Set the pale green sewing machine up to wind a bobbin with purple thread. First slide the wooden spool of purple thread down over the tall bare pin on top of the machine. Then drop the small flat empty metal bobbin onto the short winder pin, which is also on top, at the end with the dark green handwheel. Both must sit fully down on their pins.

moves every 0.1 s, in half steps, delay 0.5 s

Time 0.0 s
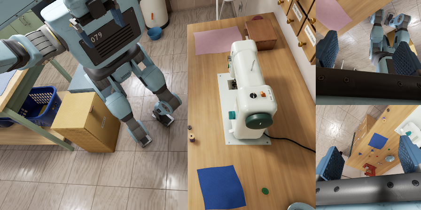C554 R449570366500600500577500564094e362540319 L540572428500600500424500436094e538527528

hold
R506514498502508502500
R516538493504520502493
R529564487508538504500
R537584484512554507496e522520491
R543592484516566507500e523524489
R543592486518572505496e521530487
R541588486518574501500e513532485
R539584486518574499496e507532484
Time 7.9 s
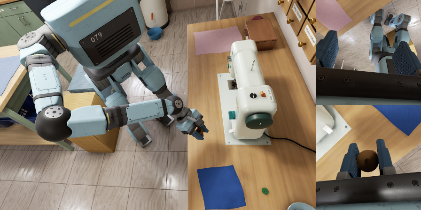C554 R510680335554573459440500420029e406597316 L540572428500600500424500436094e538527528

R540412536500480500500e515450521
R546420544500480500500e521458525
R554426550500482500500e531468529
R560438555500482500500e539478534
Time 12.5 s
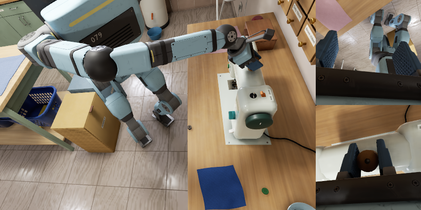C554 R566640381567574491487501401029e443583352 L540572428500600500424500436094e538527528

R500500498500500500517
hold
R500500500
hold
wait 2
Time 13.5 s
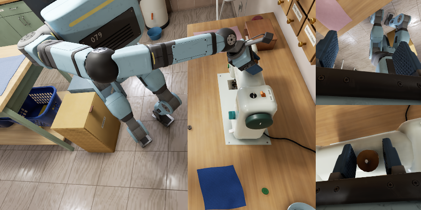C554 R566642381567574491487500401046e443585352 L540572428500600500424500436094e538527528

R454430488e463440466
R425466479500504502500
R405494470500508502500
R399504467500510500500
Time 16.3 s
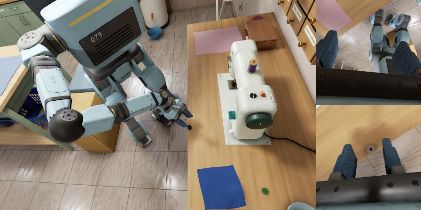C554 R494699360559574466451500413046e409607318 L540572428500600500424500436094e538527528

R518530491502502500497
R518538491
R514540495e511526513
R506534498
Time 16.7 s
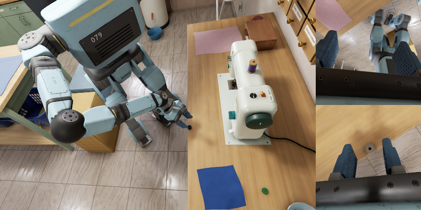C554 R494700360559573466451500413046e409608318 L540572428500600500424500436094e537527528

R502524498
hold
R500502500
R500500500
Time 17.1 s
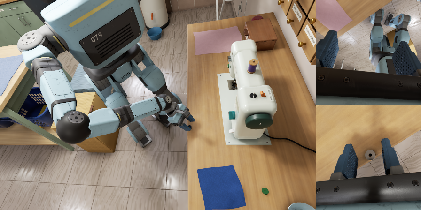C554 R498707358558574467450501414043e410613320 L540572428500600500424500436094e537527528

hold
R500500500500500500460
R500500500500500500460
R500500500500500500460
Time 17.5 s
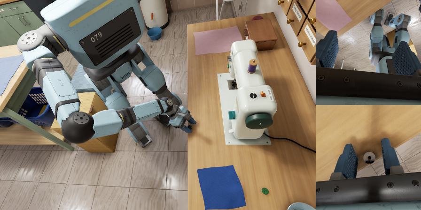C554 R498711358559574467450501413043e411617321 L540572428500600500424500436094e538527528

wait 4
R500500500500500500476
R500494500
R502472500
R504446500498500502500e502454492
R508424500e504438492
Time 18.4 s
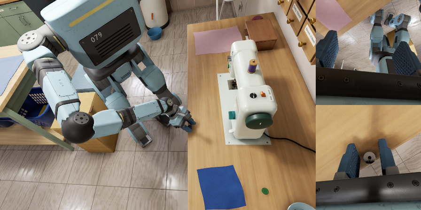C554 R498711358559574466450501413024e411617321 L540572428500600500424500436094e538527528

R516408499e502430492
R524402497500496500500e500428494
R530404497500492500500e500426498 Le498498500
R532404497500492500500e502424502
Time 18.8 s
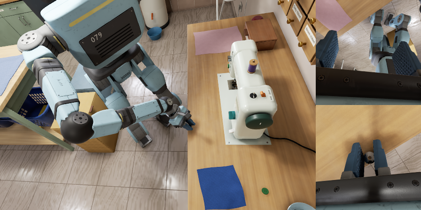C554 R498709358559574466450501413019e410615321 L540572428500600500424500436094e538527528

R534404498500492500500e500424504
R538404498500490500500e502428508
R540406498500490500500e502436510
R546410496500490500500e503438514
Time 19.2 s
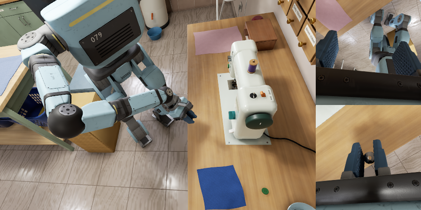C554 R502689358559574467451499413019e411600319 L540572428500600500424500436094e538526528

R554414494500490500500e507442518
R562420495500490500500e515452523
R570428493500490500500e523464527
R580440492500490498500e533478531
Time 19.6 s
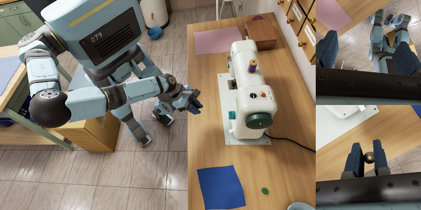C554 R509668358561574471457499410019e411584320 L540572428500600500424500436094e537526528

R588452492500490498500
R592466492500492500500
R591478490500494500500
R572490491500496498500
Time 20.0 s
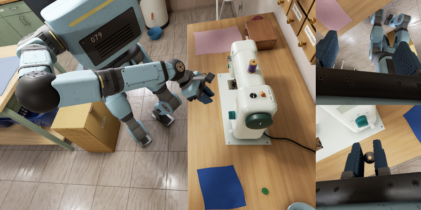C554 R521649356562574475464499407019e413571324 L540572428500600500424500436094e537526528

R550496494500498498500
R528500497
R512502497
R504502500
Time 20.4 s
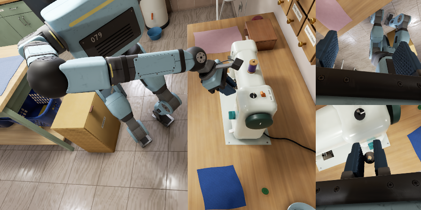C554 R540638355564574480471499404019e422569332 L540572428500600500424500436094e537526528

R502502500
R502500500
hold
hold
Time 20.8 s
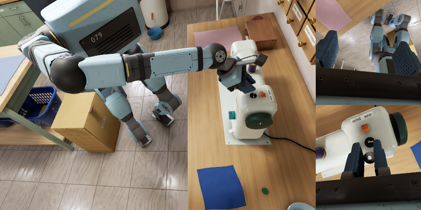C554 R552636353565574482473500404019e429574337 L540572428500600500424500436094e537526528

R510502496
R520504493
R524508491
R522508493
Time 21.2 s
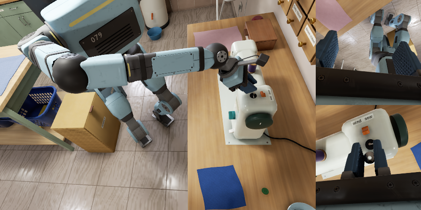C554 R553636353565574482473500404019e430575337 L540572428500600500424500436094e537526528

R516508497
R508508496
hold
hold
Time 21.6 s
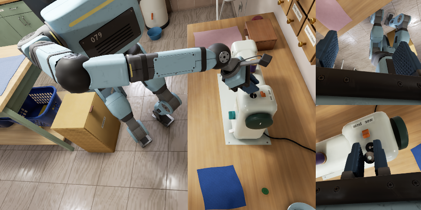C554 R555637353565574482473500404019e431576339 L540572428500600500424500436094e537526528

hold
R502500502
R502502502
R500506502
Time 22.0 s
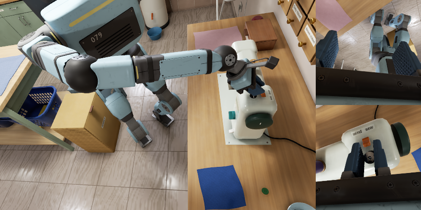C554 R559639351565574482473500404019e434580340 L540572428500600500424500436094e537526528

R500508500
R500512500
R500514500
R500520500
R502520500
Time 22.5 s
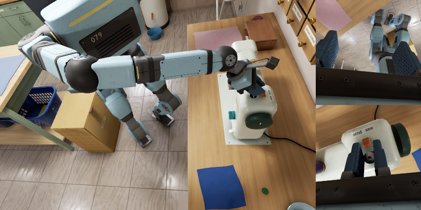C554 R559639351565574481473500404019e434580341 L540572428500600500424500436094e537526528

R502508500
hold
hold
hold
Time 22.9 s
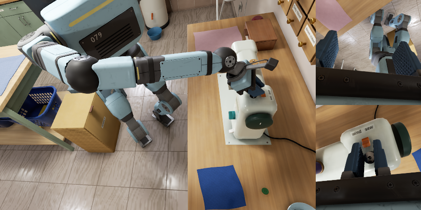C554 R559640351565574481473499404019e434581341 L540572428500600500424500436094e537526528

R500502500500500500514
hold
hold
hold
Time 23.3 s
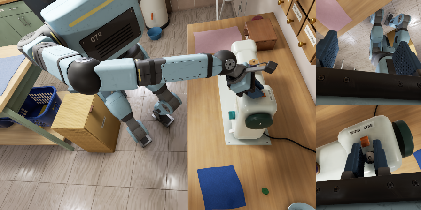C554 R559643351565574481473500404019e435582341 L540572428500600500424500436094e537526528

R500496500
R500480500e498484502
R500460500e496472502
R492442504
